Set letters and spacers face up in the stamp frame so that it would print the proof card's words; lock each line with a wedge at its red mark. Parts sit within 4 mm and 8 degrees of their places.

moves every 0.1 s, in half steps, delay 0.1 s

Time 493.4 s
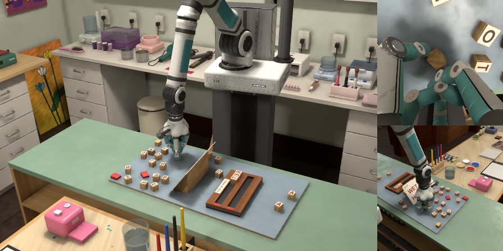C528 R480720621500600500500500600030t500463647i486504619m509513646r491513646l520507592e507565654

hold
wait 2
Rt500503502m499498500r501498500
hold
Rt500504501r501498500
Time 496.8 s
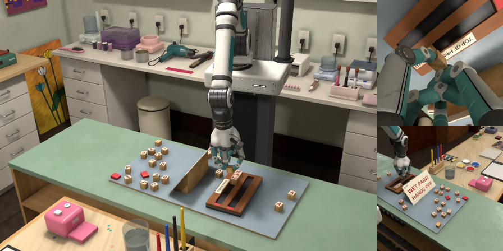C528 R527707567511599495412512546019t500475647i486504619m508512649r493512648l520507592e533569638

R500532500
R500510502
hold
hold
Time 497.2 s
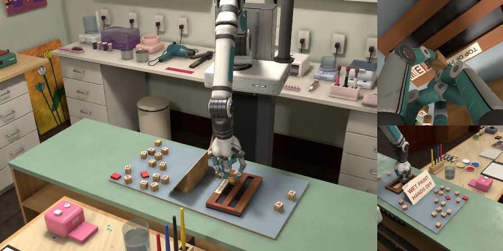C528 R528712567511599494412513545019t500475647i486504619m508512649r493512648l520507592e532571636

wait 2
R498498504
hold
R498498504
hold
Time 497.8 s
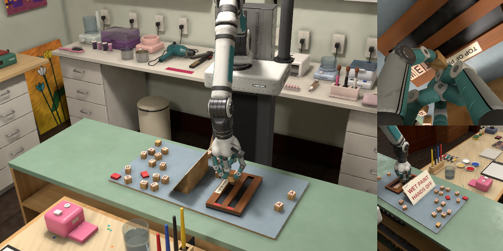C528 R527712567511599494412513545019t500475647i486504619m508512649r493512648l520507592e532571636

hold
R500508504502502502500
R502518504504504502500
R502520502
R498512502
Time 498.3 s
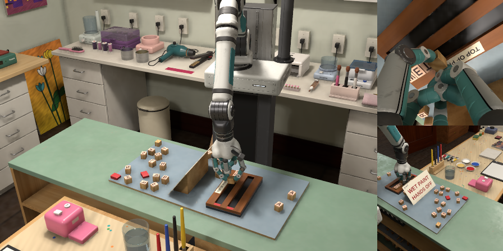C528 R528714567510599495412511547019t500475647i486504619m508512649r493512648l520507592e532573634

R495506506
R493502505500500502500
R500502504505500511500
R506504501510500519500
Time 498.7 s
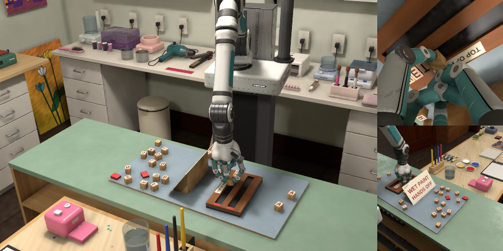C528 R527716568509600496412510547019t500475647i486504619m508511649r493512648l520507592e532574633

R510506501511500525500
R508504501510500523500
R506502505507500515500
R504500504503500506500
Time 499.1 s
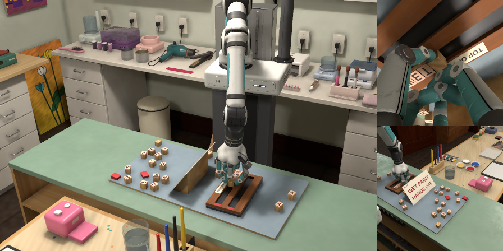C528 R528717568493600503412492547019t500475647i486504619m508511649r493511648l520507592e538576631

hold
hold
hold
Rt500497499m502502500r497501500
Rt500495500
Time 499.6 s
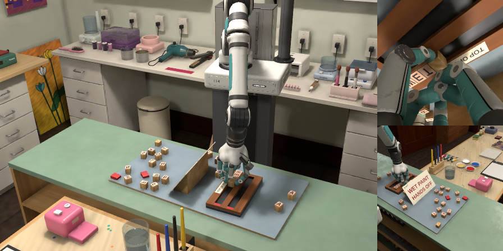C528 R529718568491600504412490547019t500475647i486504619m508511649r493512648l520507592e539576630

Rm502502500r496500500
Rt500495500m502502500r497501500
Rt500495500m502502500r498502500
Rr500502500
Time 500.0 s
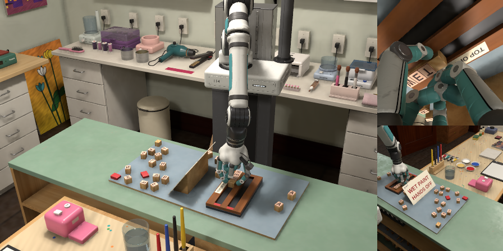C528 R529717568492600504412490547027t500469647i486504619m510513648r489512648l520507592e539576630

Rt500495499r501501499
Rt500495500m500500499r502500499
Rt500495499
Rt500498500m499499499
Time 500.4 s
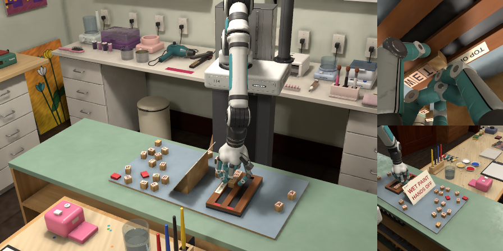C528 R529717568492600504412490547032t500463647i486504619m511514648r490514647l520507592e539576630

Rm499499499
hold
R500494504t500501500
R500476504
R498452502
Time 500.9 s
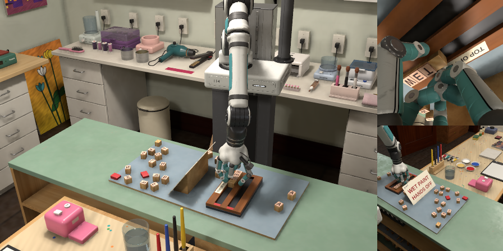C528 R529717568492600505412490547031t500462646i486504619m510513647r490514647l520507592e539576630

R490422503500494500500
R475402507500486500500
R446404515498482498500
R418422520498482496500
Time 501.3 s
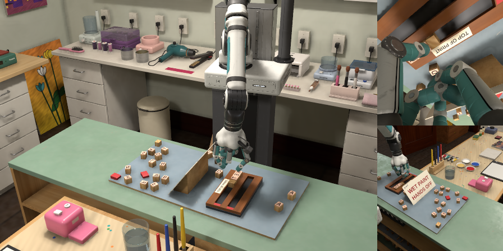C528 R525700569491600503409491541031t500463646i486504619m510513647r490514647l520507592e538568638

R393450523500482496500
R383476528500480496500
R379496528498478496500
R379510528498476496500
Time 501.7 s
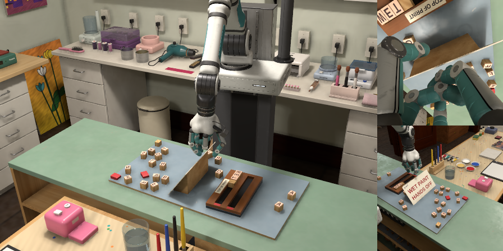C528 R503691573495600501404494528031t500463646i486504619m510513647r490514647l520507592e530562647

R379520528500474496500
R381528526500474498500
R383538526500476498500
R391550527498478498500
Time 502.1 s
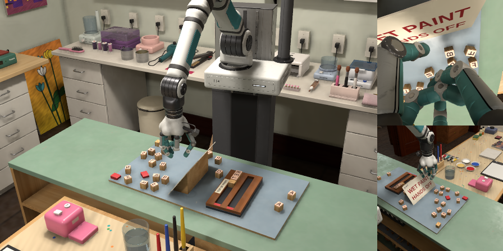C528 R477696579497600501400497509031t500463646i486504619m510513647r490514647l520507592e517566647

R407564523498480498500
R428574519500482498500
R457568510500488500500
R481554504500492500500
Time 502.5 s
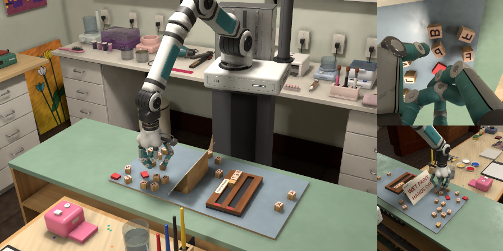C528 R459711583500600500400500496031t500463646i486504619m510513647r490514647l520507592e504576643

R498528502
hold
hold
hold
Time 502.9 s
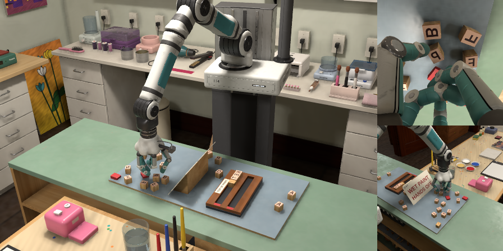C528 R458716583500600500400500493031t500463646i486504619m510513647r490514647l520507592e501581641

R500498502
hold
R502498502
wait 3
R500508500
R500518502500498500500
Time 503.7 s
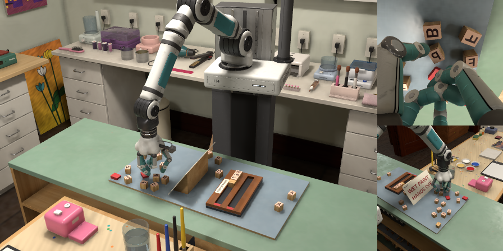C528 R458716583500600500400500493031t500463646i486504619m510513647r490514647l520507592e501581641

R502520502
R500516502
hold
hold
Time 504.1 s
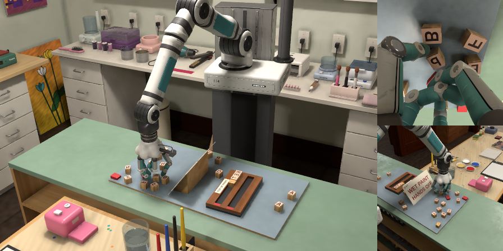C528 R458720583500600501400500492031t500463646i486504619m510513647r490514647l520507592e500583639

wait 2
Rt500502502m498498500r501498500
hold
Rt500503501r501498500
Rt500505500m498498500r502498500
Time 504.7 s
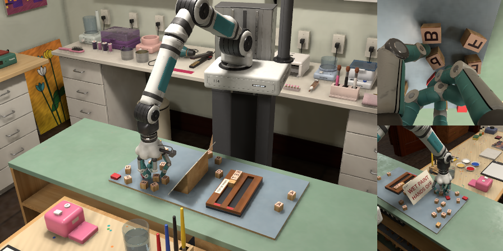C528 R458720583500600500400500492028t500464648i486504619m508512647r491512647l520507592e500584639

Rt500506499m499498500r502498500
Rt500506499m499498500r502498500
Rt500506499m498497499r502497499
Rt500506499m498497499r502496498
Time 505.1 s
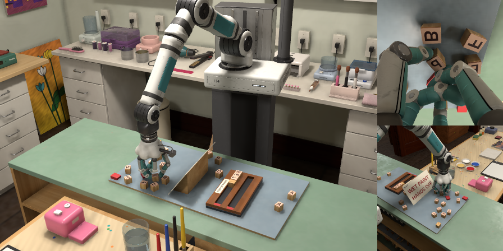C528 R458720583500600500400500492021t500471647i486504619m508510647r493510647l520507592e500584639

Rt500508497r503496498
Rt500509497m497497498
Rt500509497
Rt500509497m497496498
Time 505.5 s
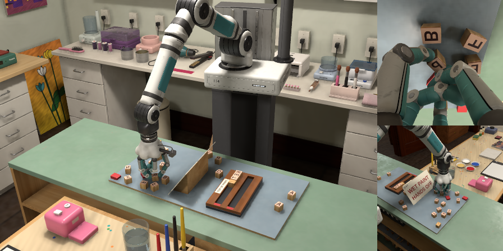C528 R458720583500600500400500492018t500474647i486504619m507510648r493510647l520507592e500584639

R502496502
R502476500498494500500
R506452499498486500500
R521422496500468498500
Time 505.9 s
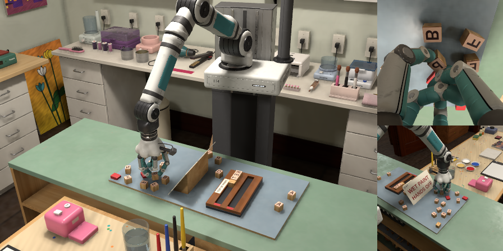C528 R458717582500600500401500489018t500475647i486504619m507511648r493511648l520507592e500582640

R539404492502448496500
R562404480502428496500
R581418476502416496500
R591438471502410496500
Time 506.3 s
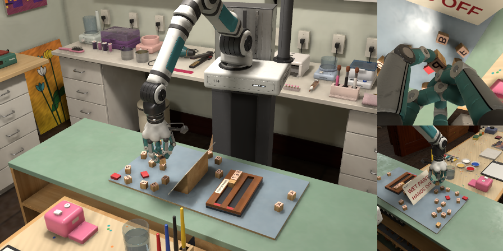C528 R468699580502600501414502449018t500475647i486504619m507511648r493511648l520507592e508572645

R593454471504410496500
R593468471504410496500
R593476471504410496500
R593482471504410498500
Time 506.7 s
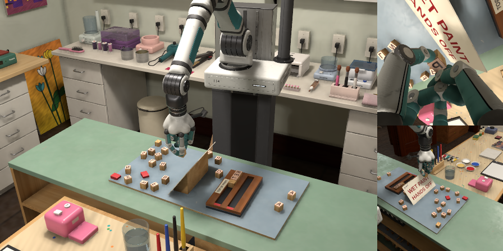C528 R488690573502600505464505407018t500475647i486504619m507511648r493511648l520507592e519566645

R593488471504408498500
R595496472504408500500
R596506470504410500500
R598524470504410500500
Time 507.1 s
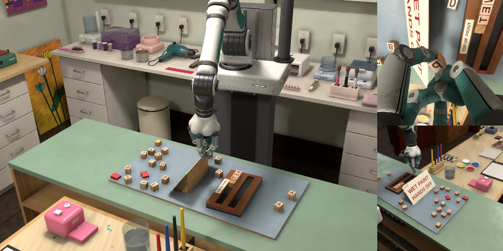C528 R509688567497600508530509405018t500475647i486504619m507511648r493511648l520507592e529566643

R593544473504412500500
R579570478504420502500
R556588484502434502500
R531582493500454502500
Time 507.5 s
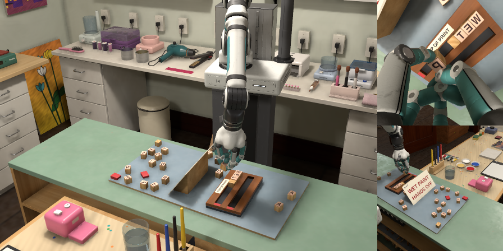C528 R527700561490599508579513440018t500475647i486504619m507511648r493511648l520507592e538571635

R512560499500472500500
R502532502
R498510504498496500500
hold
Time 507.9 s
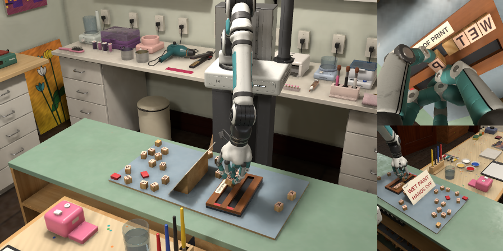C528 R530711560488599506588513455018t500475647i486504619m507511648r493511648l520507592e540578629

hold
R500506504501500494500
R500516504501498490500
R498518504
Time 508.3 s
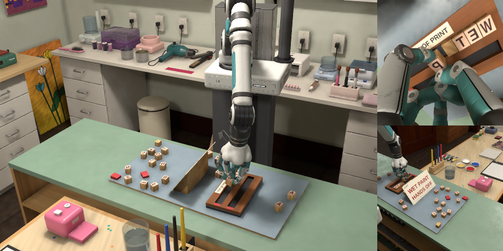C528 R530712560491599506589511456018t500475647i486504619m507511648r493511648l520507592e540578629

R500514504
R504506502
R504502500500500498500
R500502502495500489500
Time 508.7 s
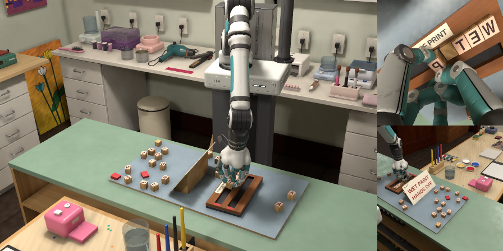C528 R530715560492600506589509456018t500475647i486504619m507511648r493511648l520507592e539580628

R493504507490500479500
R491504509489500475500
R493506509488500477500
R495504508491500485500
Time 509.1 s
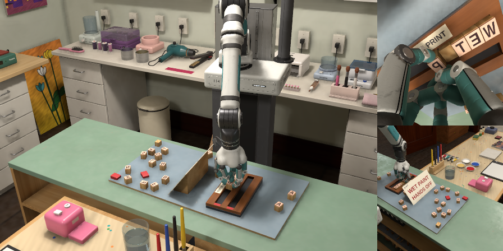C528 R529717561507600500590494456018t500475647i486504619m507511648r493511648l520507592e535579629

R497500508
R499498506498500498500
hold
R500498502
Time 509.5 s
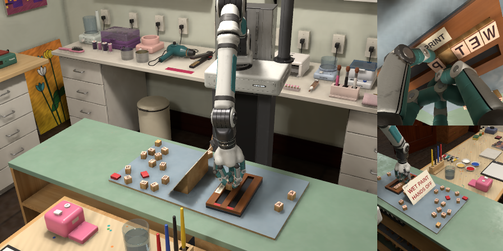C528 R529717562511599497589488457018t500475647i486504619m507511648r493511648l520507592e533578630

hold
Rt500497499m502502500r500499500
Rt500495500m503501500r498502500
Rm504501500
Rt500495500m503501500r498502500
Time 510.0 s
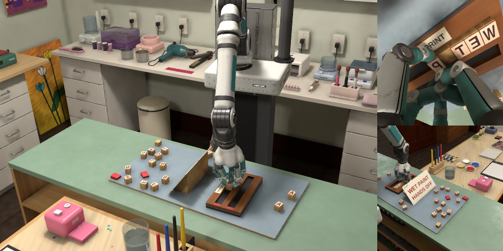C528 R530717562511599497589488456021t500472647i486504619m508512648r493511648l520507592e533578630

Rt500495500m501502500r499501500
Rt500495500m500502500r499501500
Rt500495499m499501499
Rt500497499
